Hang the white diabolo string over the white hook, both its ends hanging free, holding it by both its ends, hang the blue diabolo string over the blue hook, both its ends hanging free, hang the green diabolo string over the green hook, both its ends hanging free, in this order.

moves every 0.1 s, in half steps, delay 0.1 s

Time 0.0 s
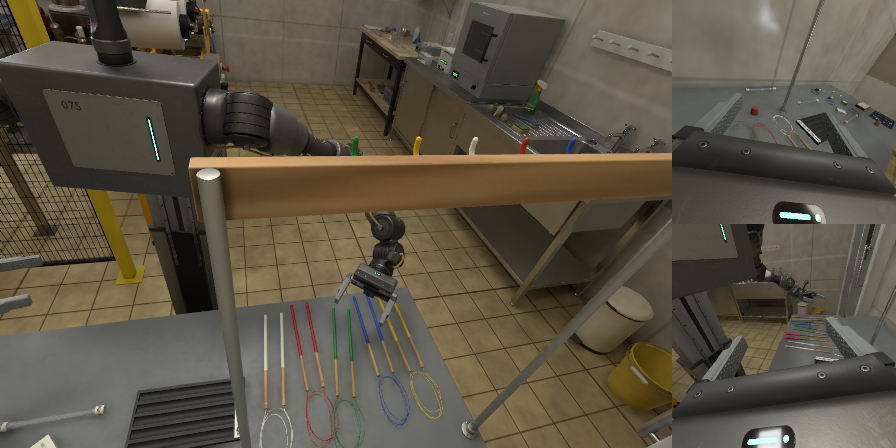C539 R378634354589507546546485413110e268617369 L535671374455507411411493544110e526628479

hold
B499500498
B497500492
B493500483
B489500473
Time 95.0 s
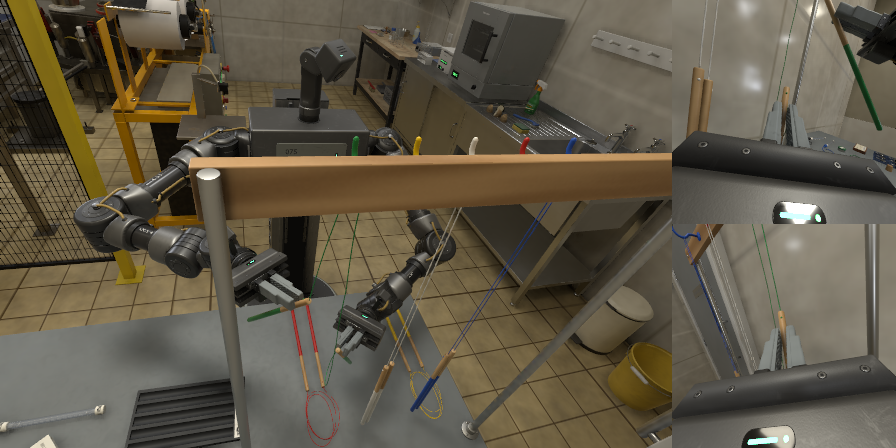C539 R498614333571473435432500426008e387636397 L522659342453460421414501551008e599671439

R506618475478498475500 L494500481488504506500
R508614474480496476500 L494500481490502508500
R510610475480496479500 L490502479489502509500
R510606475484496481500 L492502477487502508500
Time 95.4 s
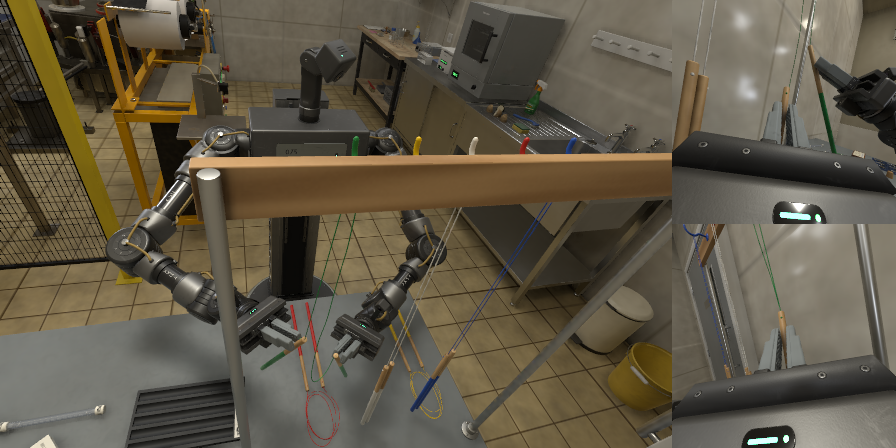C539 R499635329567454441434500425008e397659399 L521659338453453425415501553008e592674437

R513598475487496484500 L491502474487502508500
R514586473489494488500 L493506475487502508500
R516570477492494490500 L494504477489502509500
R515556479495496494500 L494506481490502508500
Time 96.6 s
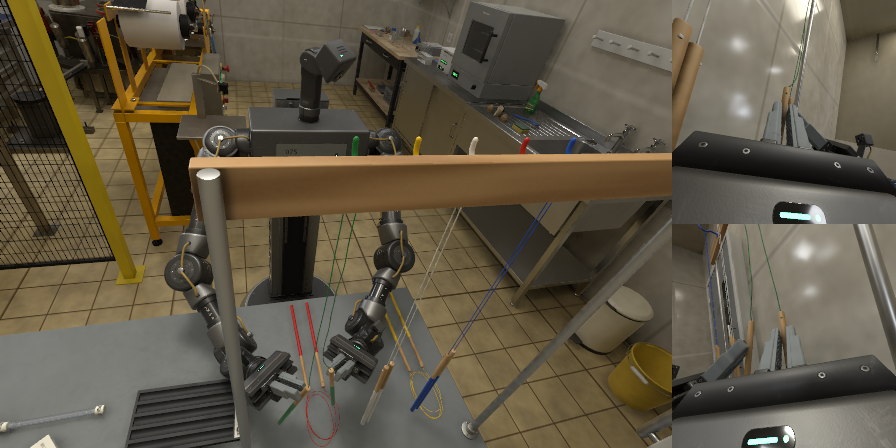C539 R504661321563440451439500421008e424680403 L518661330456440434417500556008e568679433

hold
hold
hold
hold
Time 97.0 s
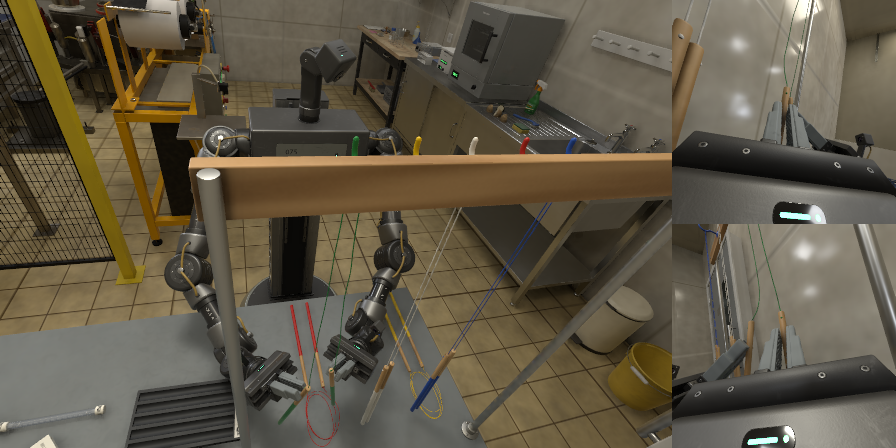C539 R504661321563440451439500421008e424680403 L518661330456440434417500556008e568679433

hold
hold
hold
hold
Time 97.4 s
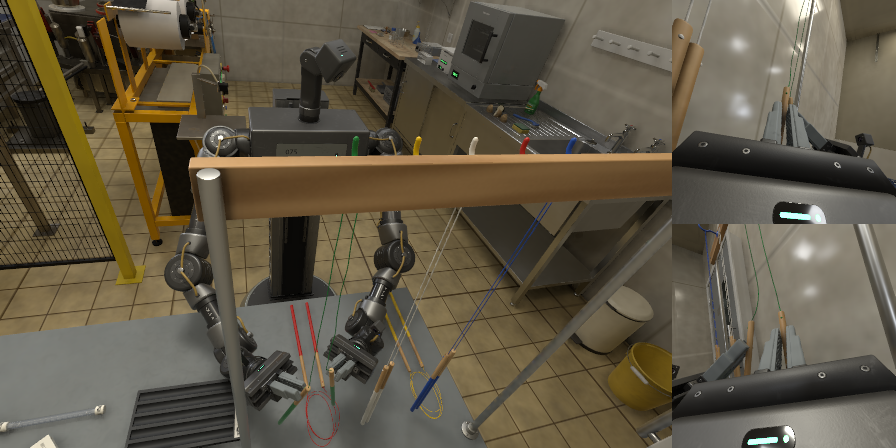C539 R504661321563440451439500421008e424680403 L518661330456440434417500556008e568679433

hold
hold
hold
hold
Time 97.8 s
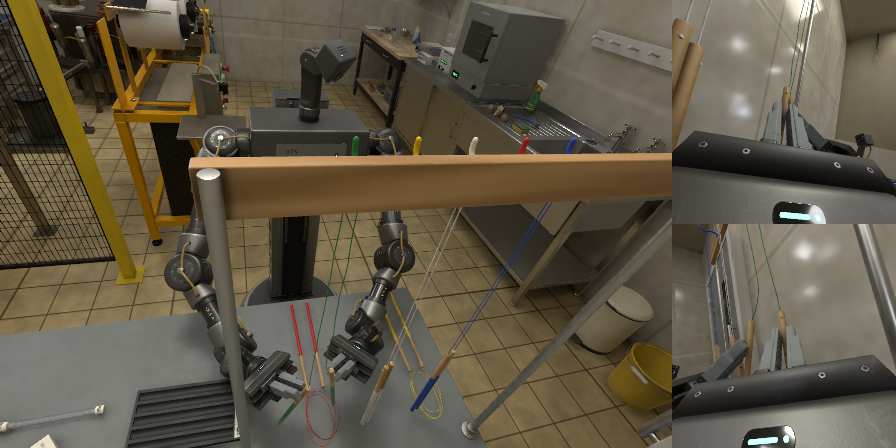C539 R504661321563440451439500421008e424680403 L518661330456440434417500556008e568679433

hold
hold
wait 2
R500500500500500500522 L500500500500500500522
hold
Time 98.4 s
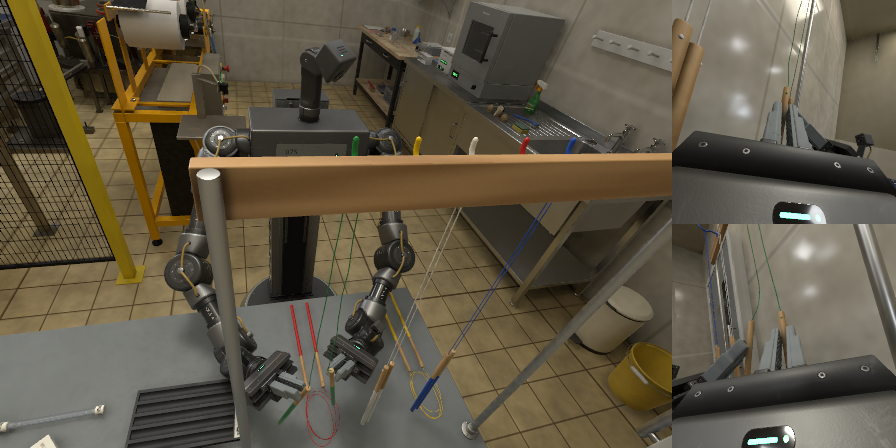C539 R504661321563440451439500421008e424680403 L518661330456440434417500556008e568679433

hold
hold
hold
hold
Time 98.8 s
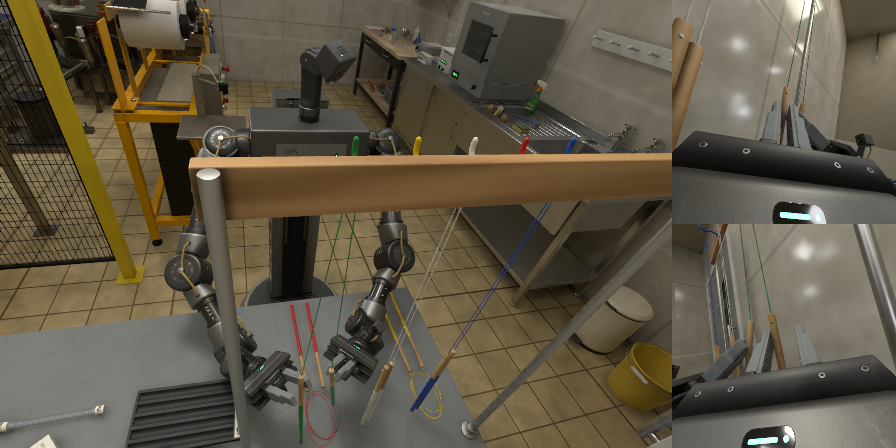C539 R504661321563440451439500421030e424680403 L518661330456440434417500556017e568679433

hold
hold
R494500505502500501500 L504498508
R481500516504502505500 L511500522505498496500
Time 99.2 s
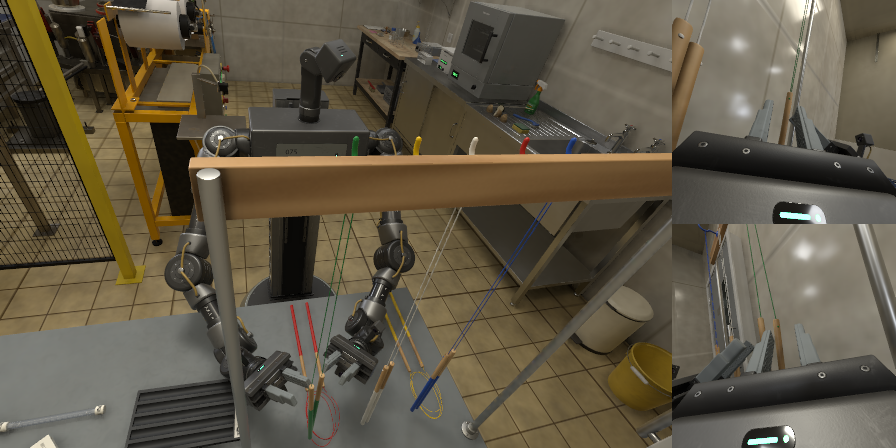C539 R504661321563440451439500421030e424680403 L518661330456440434417500556030e568679433

R460502533508504510500 L521500544510498492500
R440504551513504516500 L533504567518496488500e650472529
R424508564518504523500e345452519 L542508583526494484500
R415510570522504528500e337434527 L549514590533492481500
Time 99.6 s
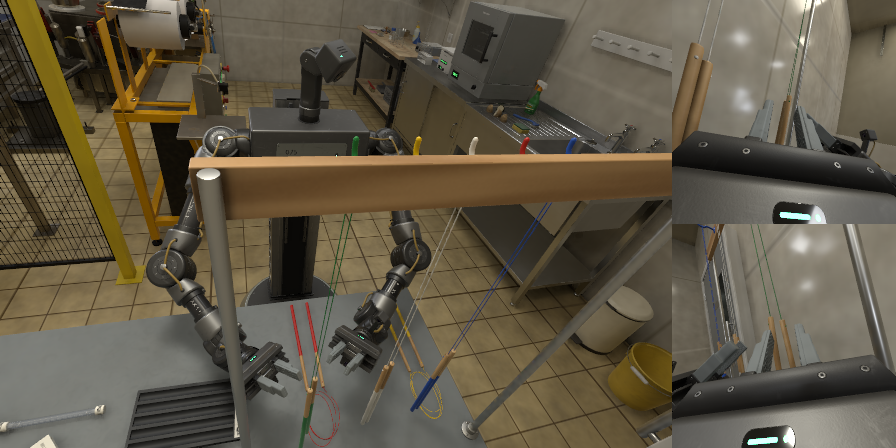C539 R498661326566446447437500422030e409678404 L522661337454446430416500554030e585678436

R415514570524504532500 L546514588534492480500
R421518564526502533500 L544518580534490480500
R427522556526502533500 L542522569535488481500
R434524549525500530500 L539524556535486481500
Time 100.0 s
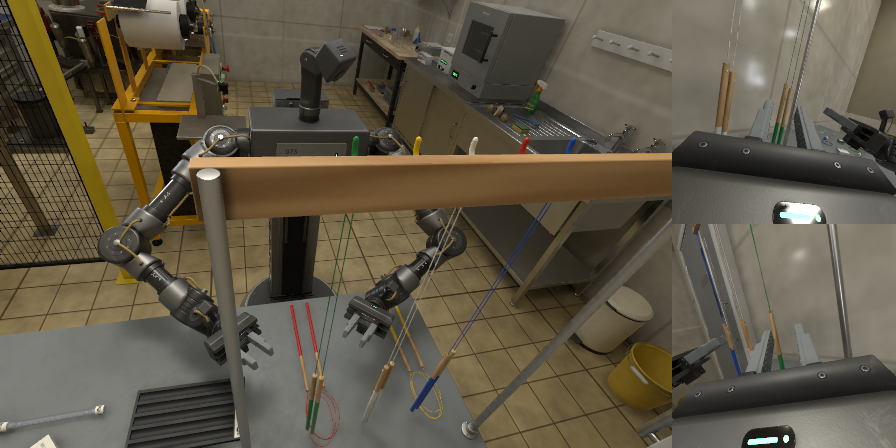C539 R480664340573472437435500424030e375662413 L532665355454472416412499548030e615668448

R443522540524500529500 L534522548534486482500
R458518529518500523500 L525518534526488487500
R474512516512500514500 L515512520517492493500
R488508506507500507500 L507508507508496496500
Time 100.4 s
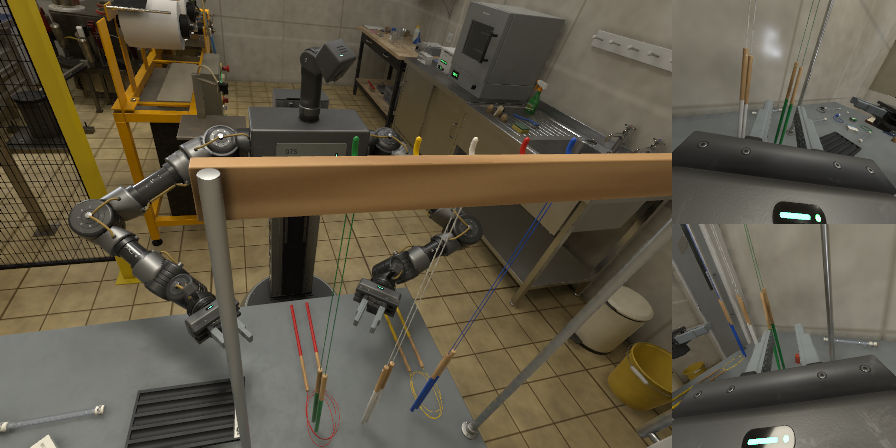C539 R471668347575492434434500425030e365654419 L537668363460492409408500540030e622663453

R497504500
hold
hold
hold
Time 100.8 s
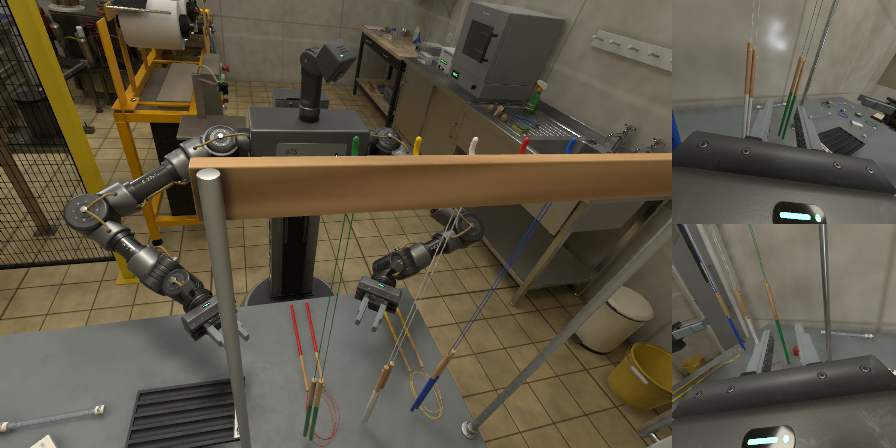C539 R469669348575496434434500425030e363652420 L538669364461496408408500539030e623662453

hold
hold
hold
L500500500
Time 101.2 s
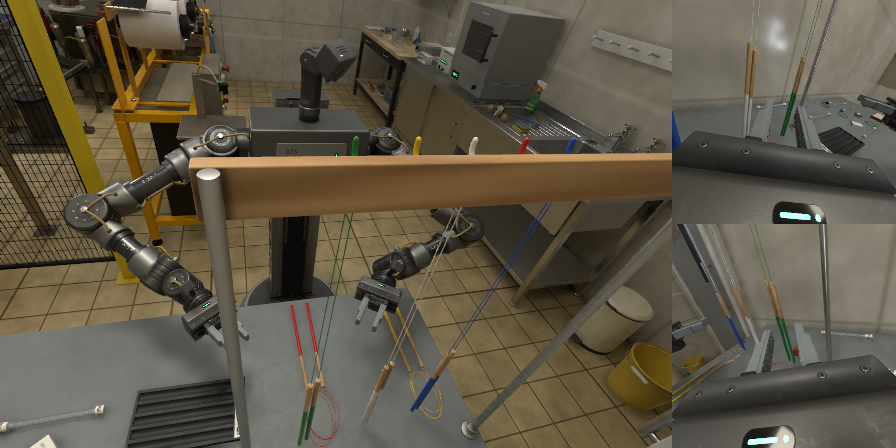C539 R469669348575496434434500425030e363652420 L538669364461496408408500539030e623662453

hold
hold
hold
hold
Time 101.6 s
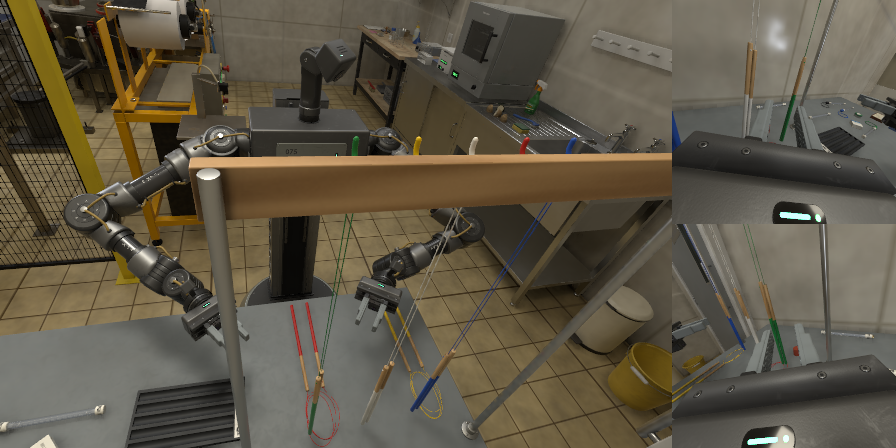C539 R469669348575496434434500425030e363652420 L538669364461496408408500539030e623662453

hold
hold
hold
hold
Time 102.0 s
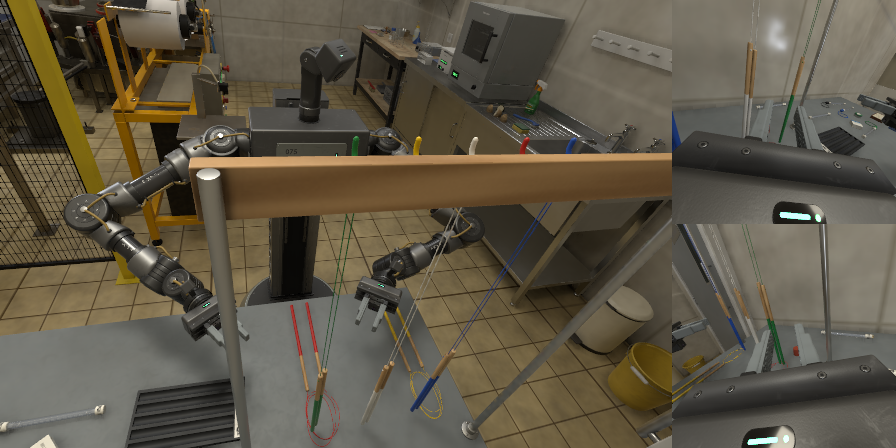C539 R469669348575496434434500425030e363652420 L538669364461496408408500539030e623662453

hold
hold
hold
hold
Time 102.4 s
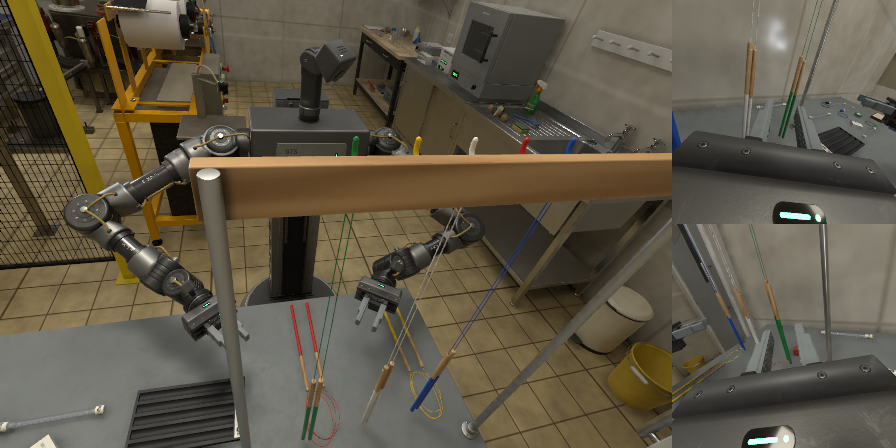C539 R469669348575496434434500425030e363652420 L538669364461496408408500539030e623662453

hold
hold
hold
hold
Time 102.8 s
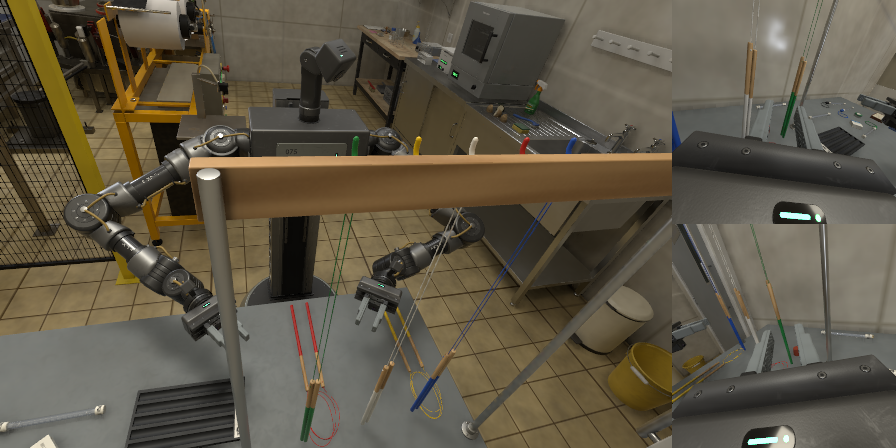C539 R469669348575496434434500425030e363652420 L538669364461496408408500539030e623662453

hold
hold
hold
hold
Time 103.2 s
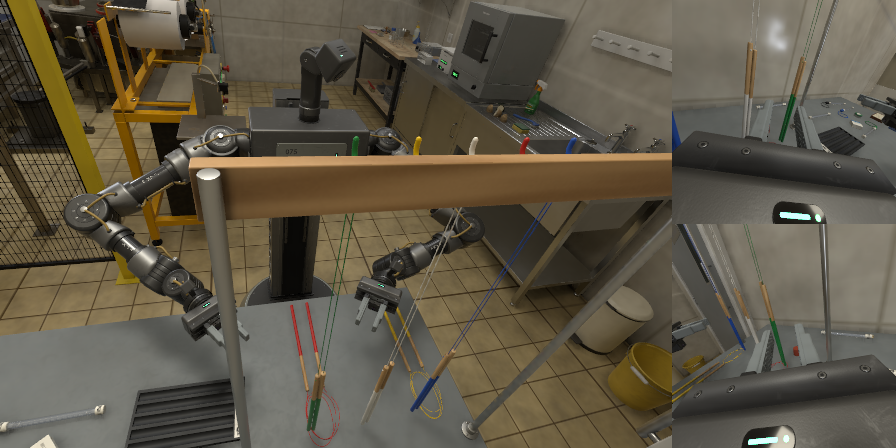C539 R469669348575496434434500425030e363652420 L538669364461496408408500539030e623662453

hold
hold
hold
hold
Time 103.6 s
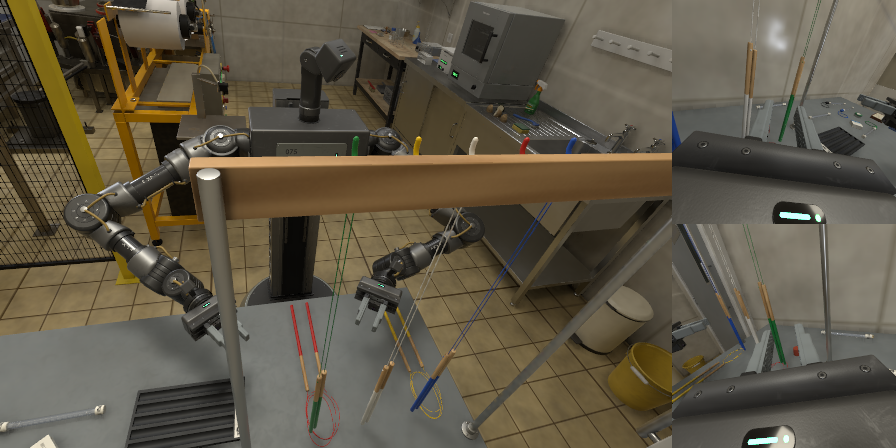C539 R469669348575496434434500425030e363652420 L538669364461496408408500539030e623662453

hold
hold
hold
hold
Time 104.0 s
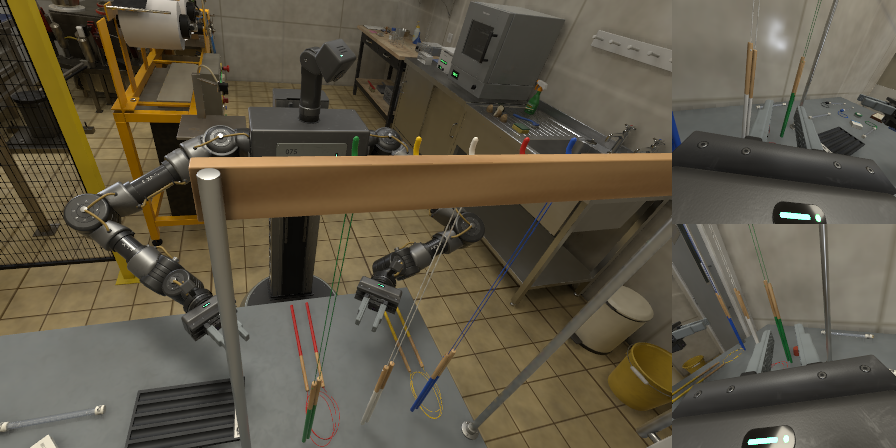C539 R469669348575496434434500425030e363652420 L538669364461496408408500539030e623662453

hold
hold
hold
hold
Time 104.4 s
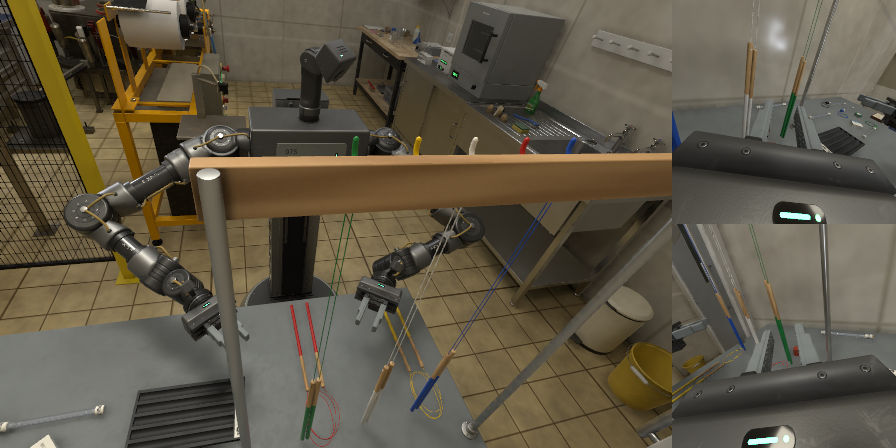C539 R469669348575496434434500425030e363652420 L538669364461496408408500539030e623662453

hold
hold
hold
hold
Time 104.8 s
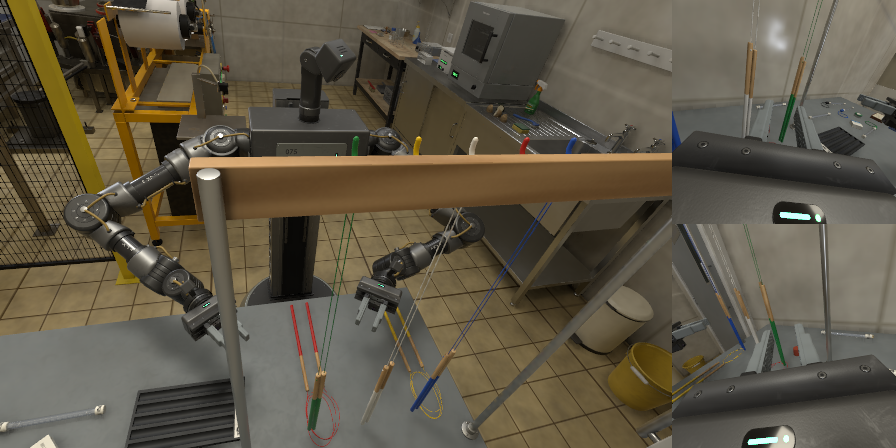C539 R469669348575496434434500425030e363652420 L538669364461496408408500539030e623662453

hold
hold
hold
hold
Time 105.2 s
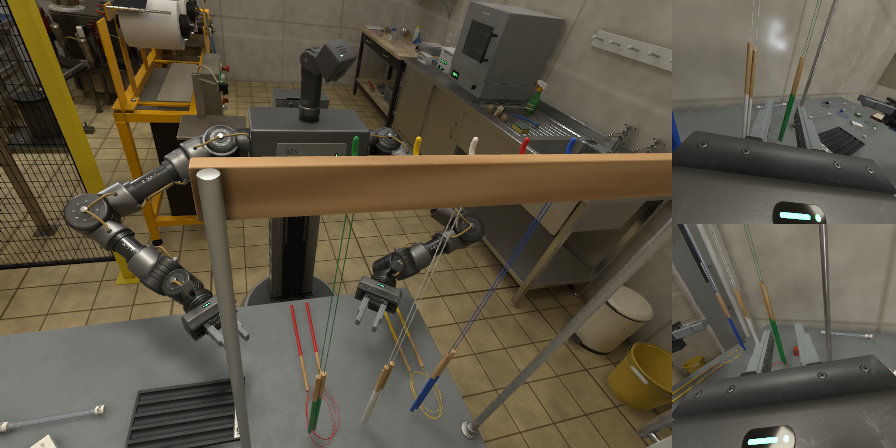C539 R469669348575496434434500425030e363652420 L538669364461496408408500539030e623662453

hold
hold
hold
hold
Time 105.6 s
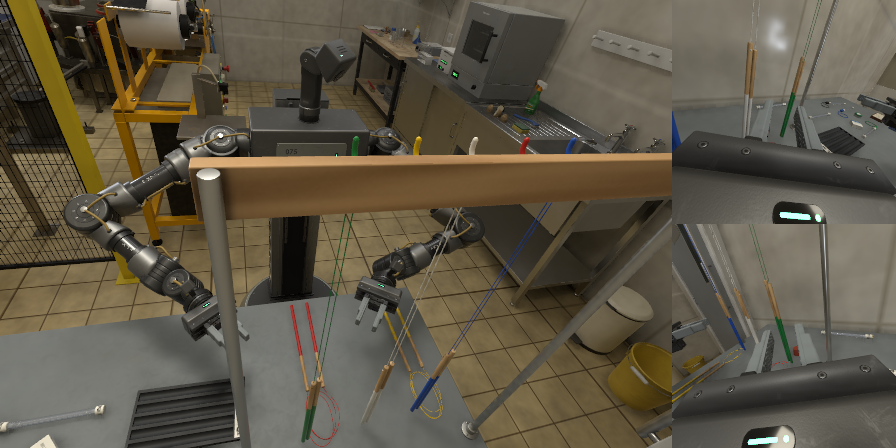C539 R469669348575496434434500425030e363652420 L538669364461496408408500539030e623662453

hold
hold
hold
hold
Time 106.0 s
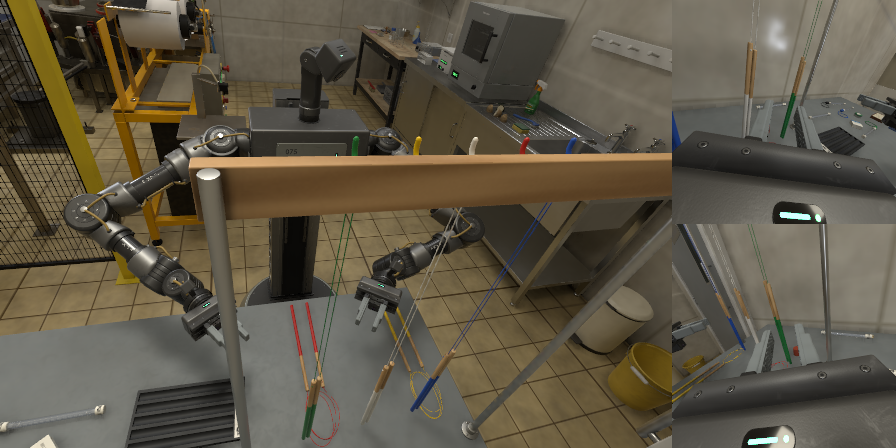C539 R469669348575496434434500425030e363652420 L538669364461496408408500539030e623662453

hold
hold
hold
hold
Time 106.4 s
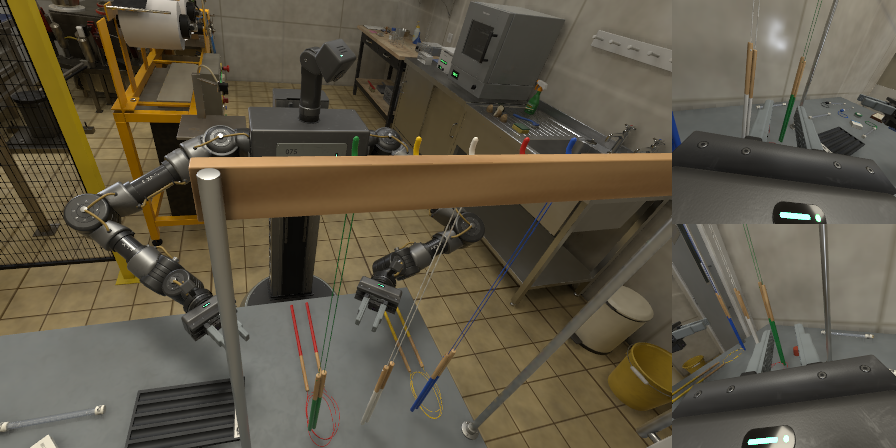C539 R469669348575496434434500425030e363652420 L538669364461496408408500539030e623662453

hold
hold
hold
hold
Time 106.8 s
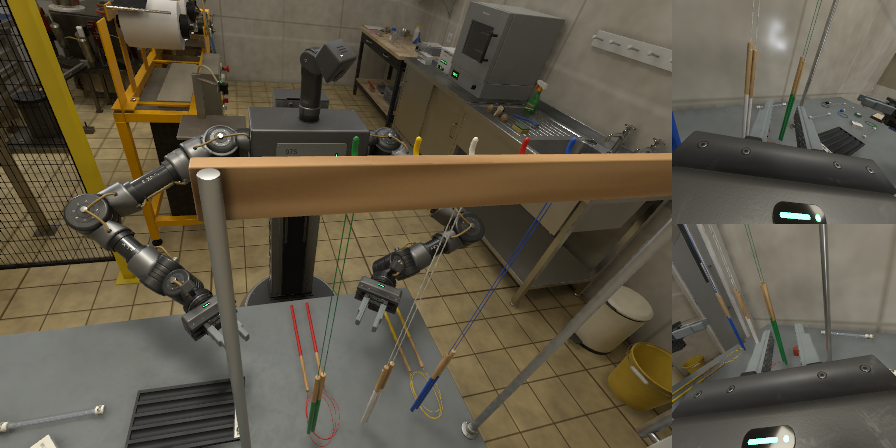C539 R469669348575496434434500425030e363652420 L538669364461496408408500539030e623662453

hold
hold
hold
hold
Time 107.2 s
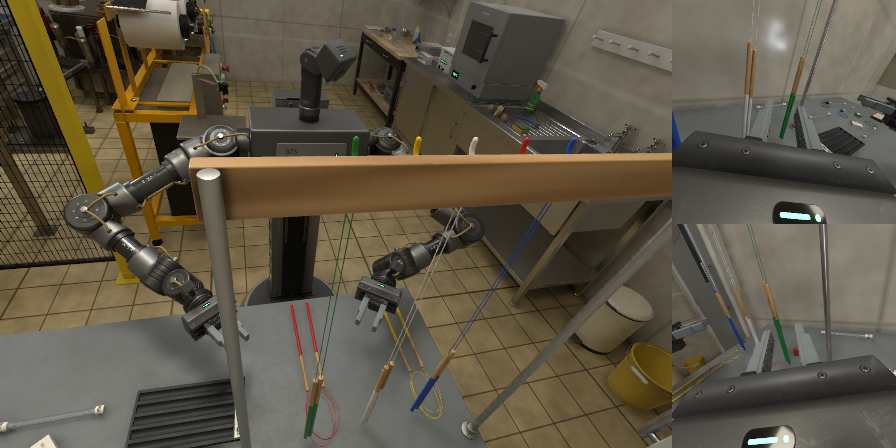C539 R469669348575496434434500425030e363652420 L538669364461496408408500539030e623662453

done
